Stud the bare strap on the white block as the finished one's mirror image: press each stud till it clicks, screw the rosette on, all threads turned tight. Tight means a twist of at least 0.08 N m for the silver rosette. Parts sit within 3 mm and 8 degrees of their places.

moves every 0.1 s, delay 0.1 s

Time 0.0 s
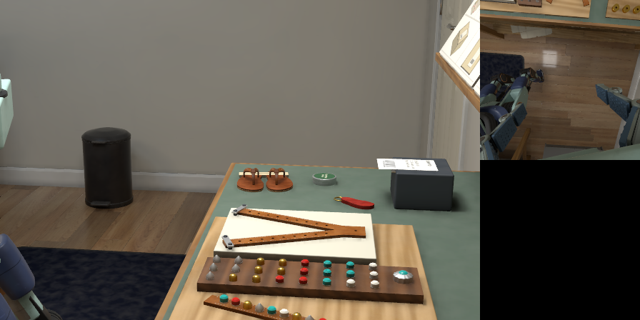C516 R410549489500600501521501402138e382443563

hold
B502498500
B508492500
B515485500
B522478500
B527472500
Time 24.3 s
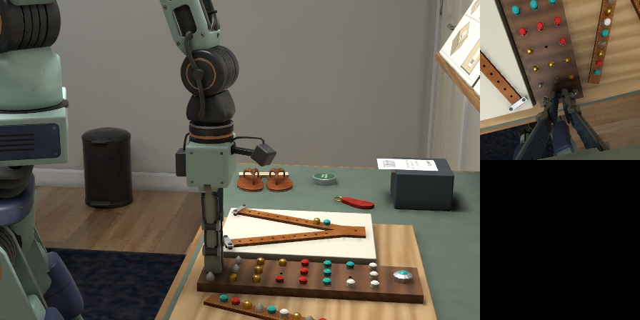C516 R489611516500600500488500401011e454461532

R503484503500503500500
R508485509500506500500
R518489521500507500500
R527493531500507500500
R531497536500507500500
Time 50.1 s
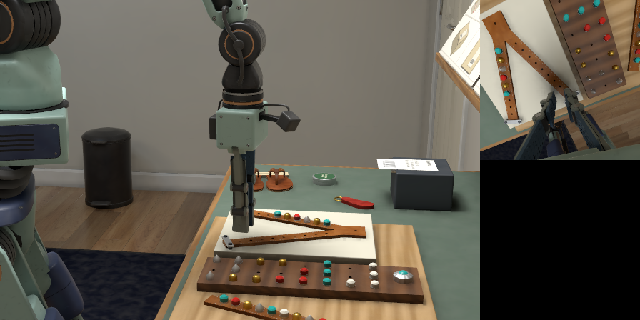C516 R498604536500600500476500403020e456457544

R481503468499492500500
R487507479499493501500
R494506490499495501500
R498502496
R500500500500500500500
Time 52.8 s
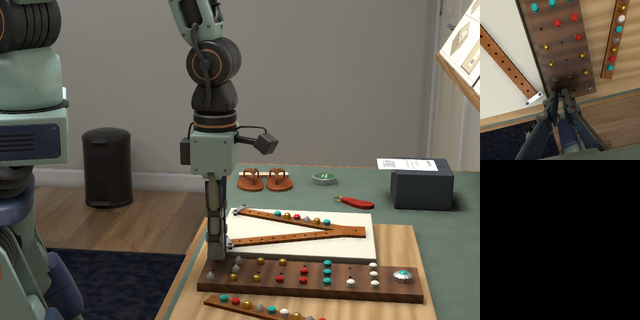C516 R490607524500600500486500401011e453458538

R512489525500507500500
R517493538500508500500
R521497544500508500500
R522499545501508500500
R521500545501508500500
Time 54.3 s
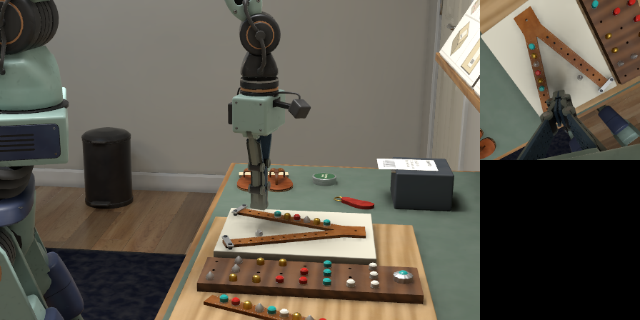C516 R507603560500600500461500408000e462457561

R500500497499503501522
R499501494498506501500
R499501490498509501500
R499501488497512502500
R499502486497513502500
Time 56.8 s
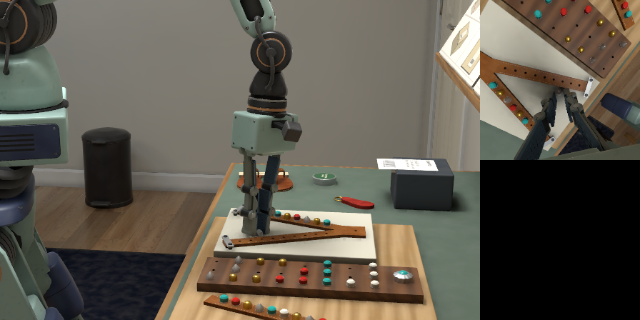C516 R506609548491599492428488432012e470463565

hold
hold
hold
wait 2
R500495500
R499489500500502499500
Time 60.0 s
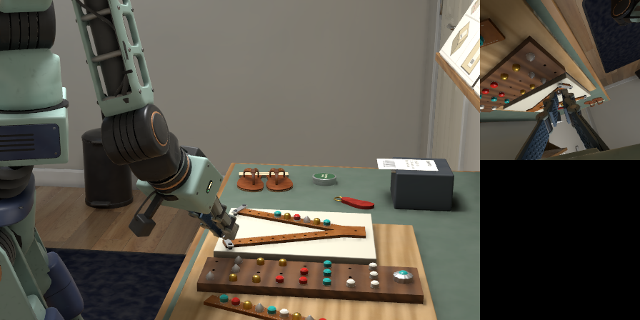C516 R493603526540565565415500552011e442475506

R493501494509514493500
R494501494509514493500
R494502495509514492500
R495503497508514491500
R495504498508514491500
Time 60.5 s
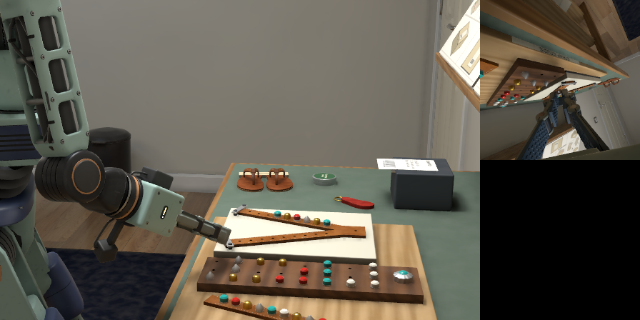C516 R489604523567545559434500575011e424487493

R496505499507514491500
R497505500506514491500
R498506501506515490500
R498506502506514489500
R498507501506509488500
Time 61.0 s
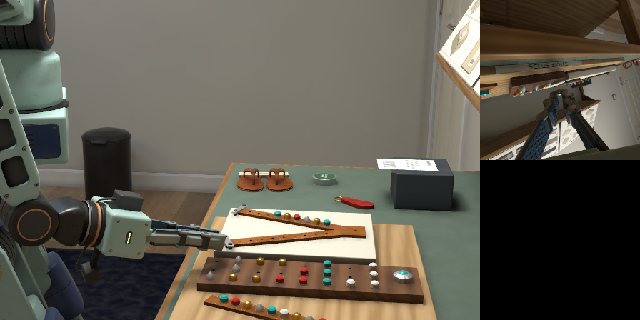C516 R488607523588524542457500590011e407505484

R499507500506505486500
R500505500506502488500
R500503501504501491500
hold
R499501500
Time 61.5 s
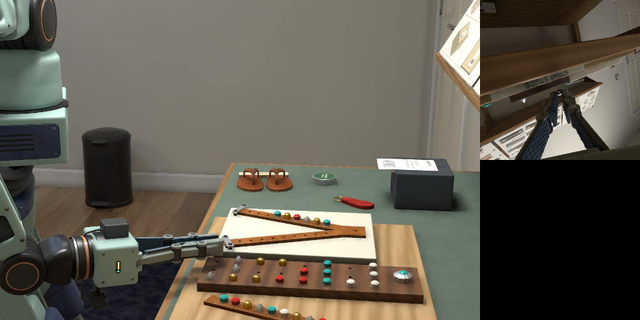C516 R488609523592504539461500592011e401522481

R499500499500500500500
R500500500
R501501500
R501503499
R502505498
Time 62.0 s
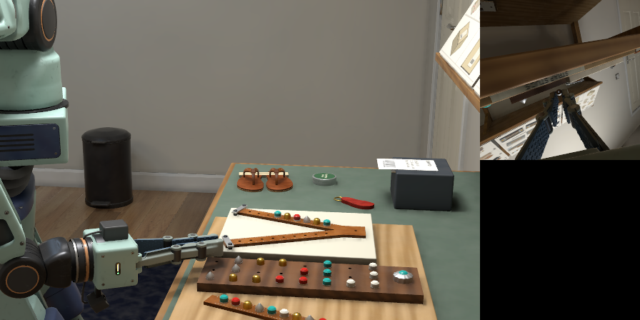C516 R488610523592503539461500592011e401523481

R502506498
R501506499
R500505500
R499503500
R500502500
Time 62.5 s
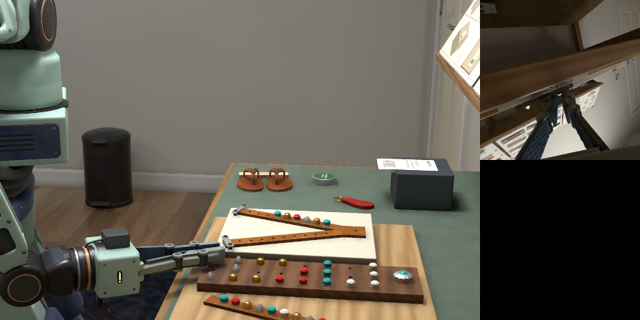C516 R488612522592503539461500592011e402525481

hold
R500500500
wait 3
R499500501
hold
hold
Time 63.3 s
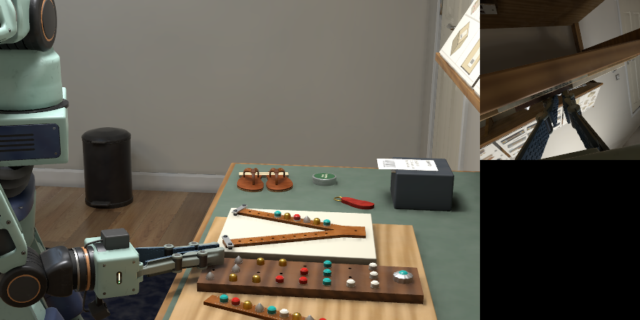C516 R488612522592504538461500592011e402526481

hold
R500500500500500500510
R500500500500500500509
hold
hold
hold
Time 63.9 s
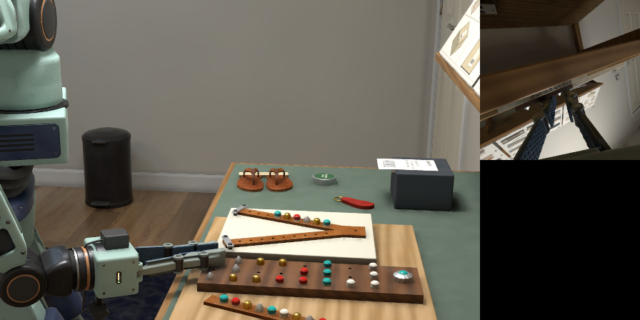C516 R488612522592504539461500592020e402526481

hold
R500494500500499502500
R500489500499498504500
R501488499497493506500
R501489498496488507500
R502492497495486508500
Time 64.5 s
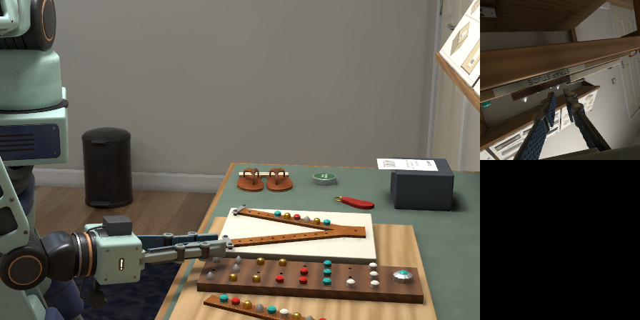C516 R488608522587513547452500588020e408513482

R502494497495485508500
R502496498495484508500
R502498498494484508500
R502499499493485507500
R502499499493485506500
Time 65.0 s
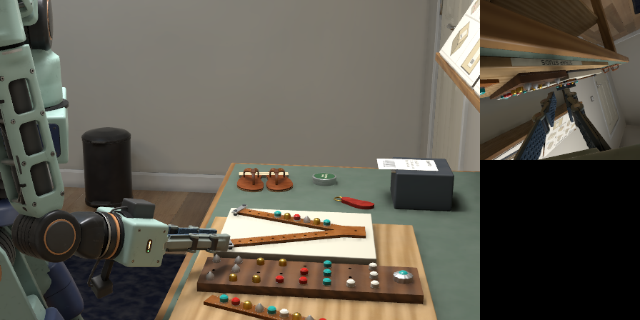C516 R489606521567531567429500571020e424499487

R502498498493485506500e523485511
R502498499493485506500
R502499499492485506500
R502499499492485505500
R502498500492485504500
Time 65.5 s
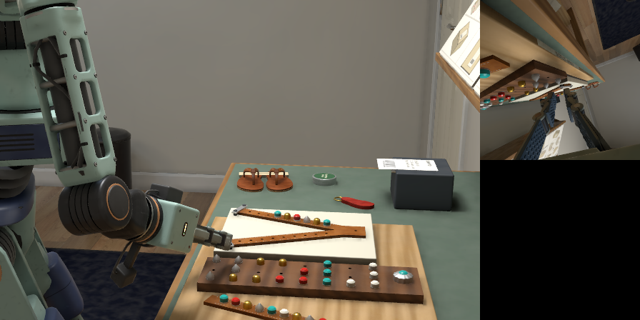C516 R490605520542547578412500548020e437492494

R502498500491485504500
R502499500491485504500
R502499500491485503500
R502499500491485502500
R502498501490485502500
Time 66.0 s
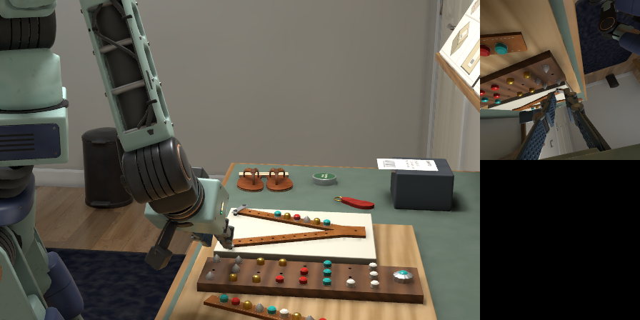C516 R491604520517562577402500521020e448486502

R502498501490484502500
R501499501491484501500
R501499501491485500500
R501499501491486500500
R501498502490485499500
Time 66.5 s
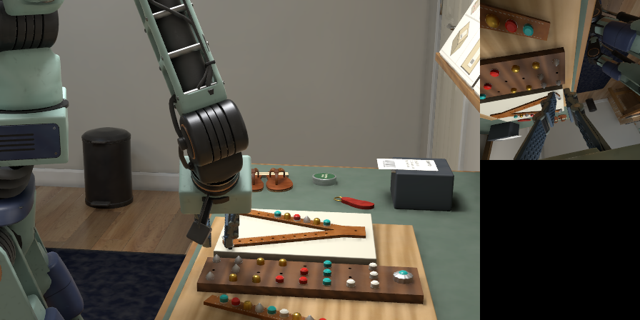C516 R491604521495575566400500493020e456481512

R501499502490485499500
R501499502491485499500
R501499501491485498500
R501499501491485497500
R500499502491484496500
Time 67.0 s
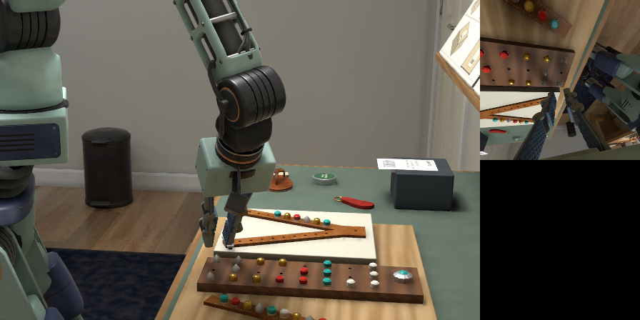C516 R492603522482585549406500465020e461475522

R500499502491484496500
R500499502491485496500
R500499502492486495500
R500499502492486495500
R500500502492485495500
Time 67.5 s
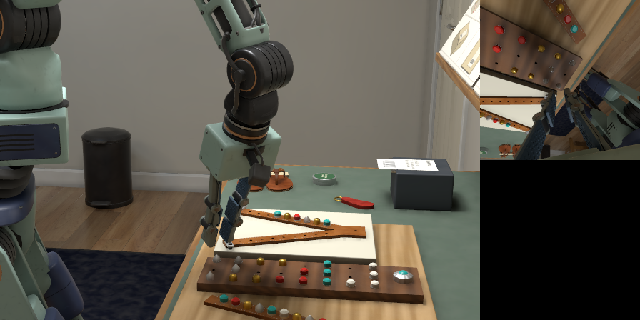C516 R491603523479594529420500440020e461467531

R500501502493485494500
R499502501493485493500
R499502501493484493500
R500503502494485493500
R499503502495485493500
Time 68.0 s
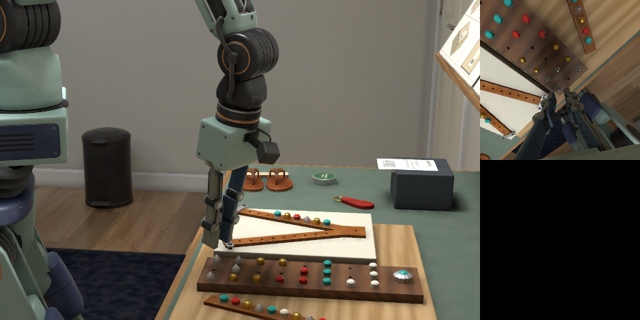C516 R491604524486598511441500419020e458461538

R499504501495485492500
R499504501495485492500
R499504501496484492500
R499503501497484493500
R499503500498484496500
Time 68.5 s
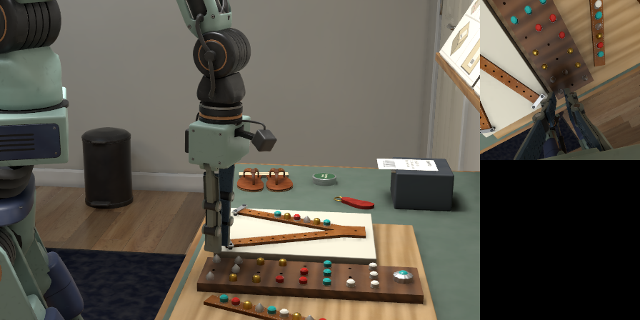C516 R491606524499600501467500406020e454458540

R499503500499484498500
R500502500500486500500
R500501500500490500500
R500500500
hold
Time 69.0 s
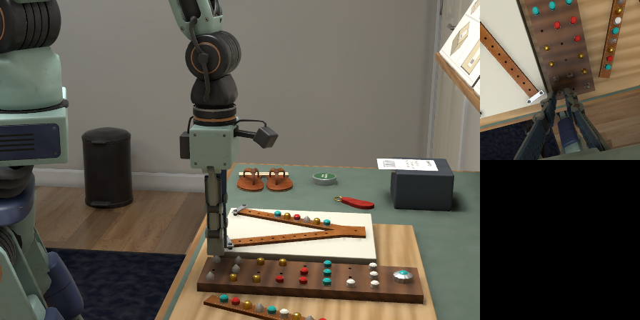C516 R490607524501600500488500401020e454458538

hold
hold
R500507500
R500512500
R500511500
R500507500
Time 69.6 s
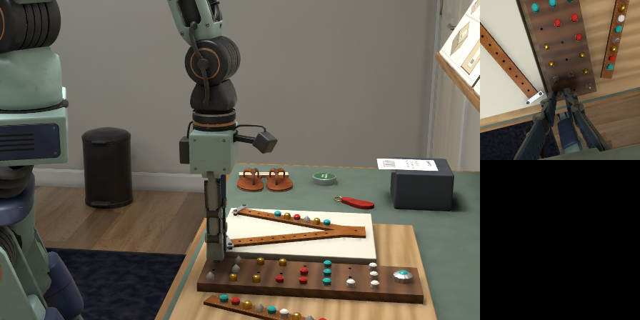C516 R490610524500600500487500401020e456460537

R500503499500500500500
R500501499
hold
R499500500500500500480
hold
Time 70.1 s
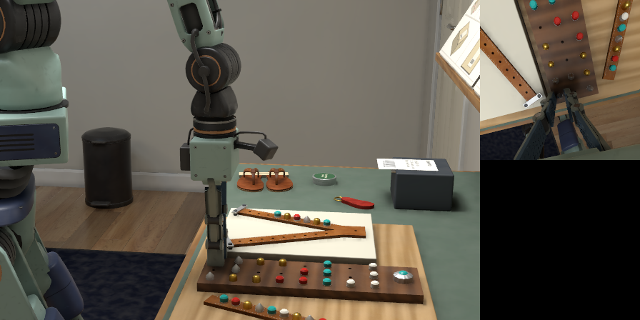C516 R490611524500600500487500401020e457461537

R500500500
hold
hold
hold
R500494500
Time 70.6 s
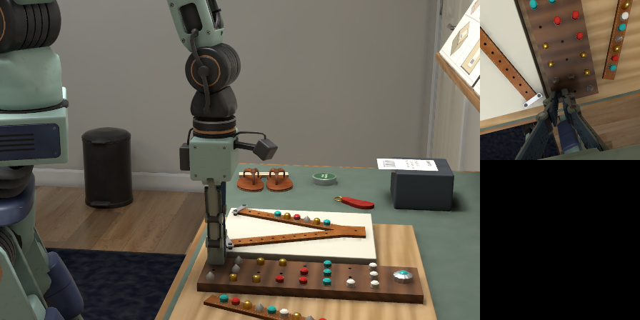C516 R490612524500600500487500401011e457461537

R500487501
R502483504500503500500
R505485511500506501500
R512489526500508501500e500494517
R519493539500508500500e507496522
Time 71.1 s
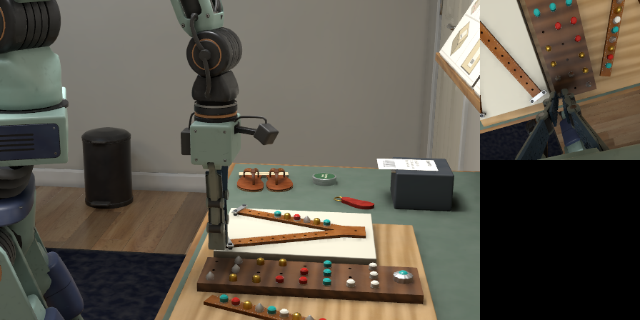C516 R492605527500600500481500402011e454456542

R521496544500508500500e512498527
R522499545501508500500e514501528
R521501545501508500500e514503527
R521500545501508499500
R521500546501508499500
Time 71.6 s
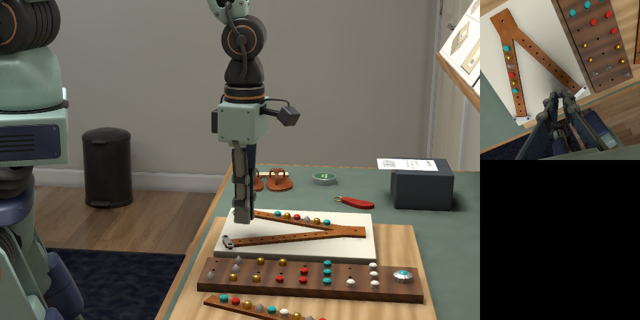C516 R503603551499600500467500406011e461457558

R521500543501508499500
R516501534501508500500
R510502522500507500500
R505502511
hold
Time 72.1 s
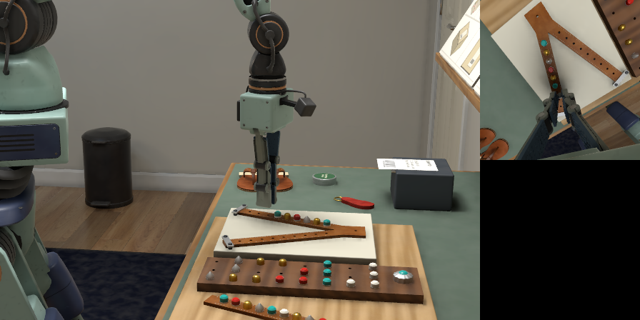C516 R511604569500600500454500411011e465459567

hold
R500500499501501500500
hold
R500500500500500500500
hold
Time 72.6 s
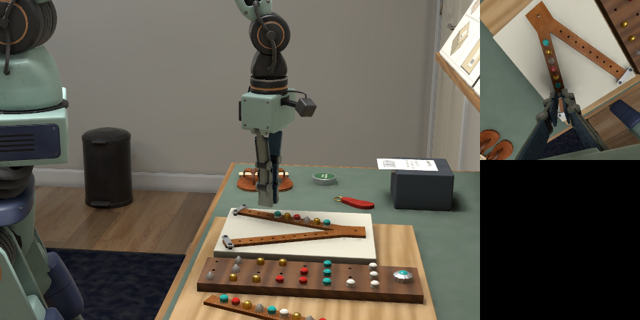C516 R512604569500600501453500412011e465459567

R500501500
R500505500
R500509500
R500510500
R500508499
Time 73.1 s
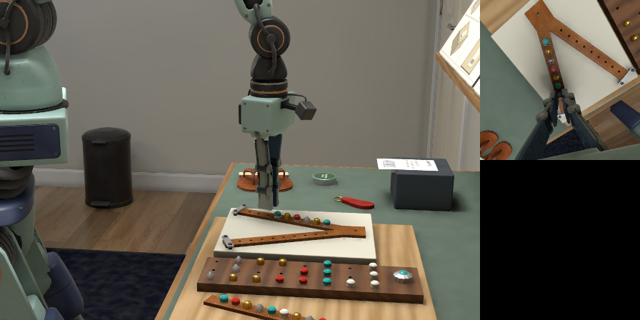C516 R512607569500600500453500412011e467461568

R500507499
R500507500
R500507500
R500509500
R499509500
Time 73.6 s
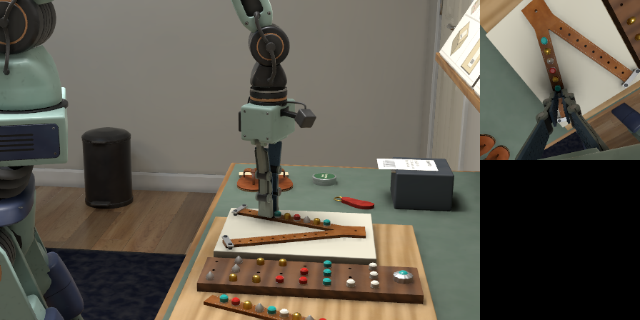C516 R512609569500600500453500412011e469462568

hold
hold
R499510501
R499511501
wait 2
R499513500
R499514500
hold
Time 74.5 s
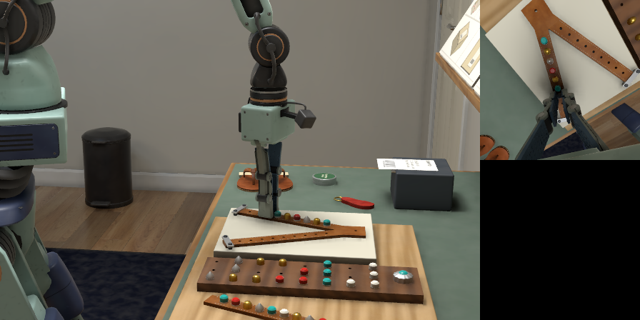C516 R512609569500600500453500412011e469462568

hold
R499507500
R500501500500500500510
R500500500500500500509
R499500500
hold
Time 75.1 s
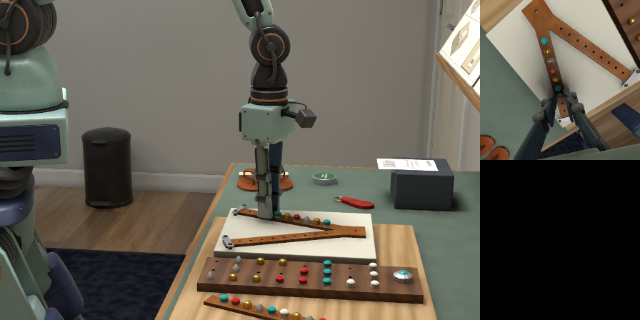C516 R512609569500600500453500412021e468462568

R499500500
R500494500
R500488500500500500480
R499490501
R498496501
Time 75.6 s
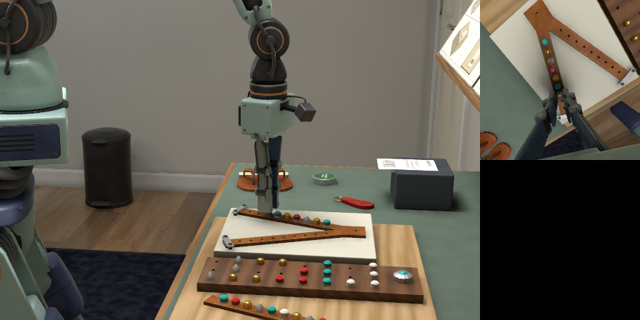C516 R511606569500600500453500412009e466460568

R498501501
R500503501
R500505500
R500507500
R500507500
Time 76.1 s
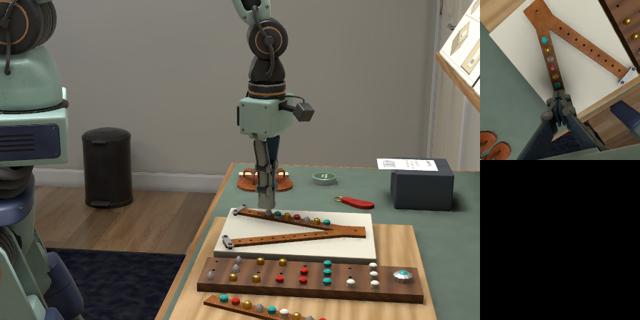C516 R511607570500600500453500412000e467460568

R500509500
R500509500
hold
hold
R500501500500500501514
R500496500
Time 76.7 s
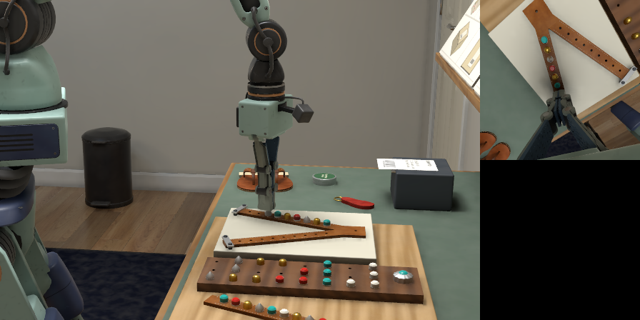C516 R511607570500600500453500412000e467460568

R500495500
hold
hold
hold
hold
hold
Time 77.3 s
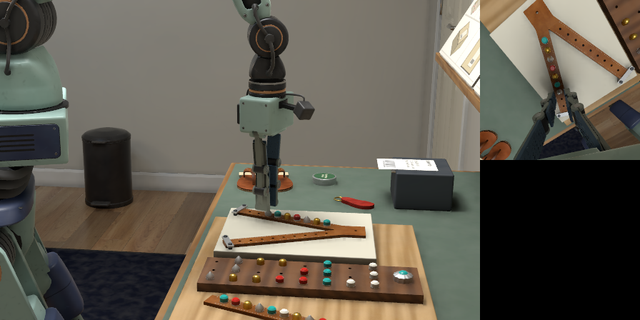C516 R511605570500600500453500412020e466460568

R500498500
R501497499500499500500
R503498496500497500500
R508499490500495500500
R517500476500493500500
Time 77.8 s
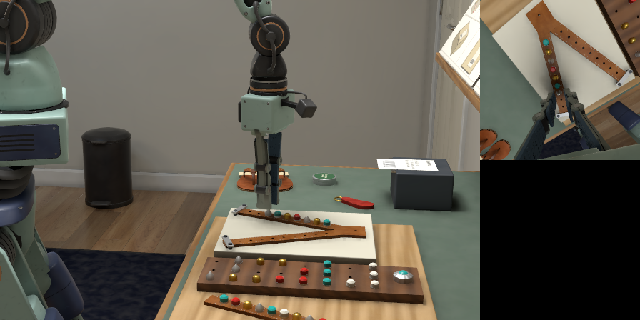C516 R512604568500600500457500410020e466460567

R526500463500493500500
R531500457500493500500
R532500456500493500500
R532500456500493499500
R531500457499493499500
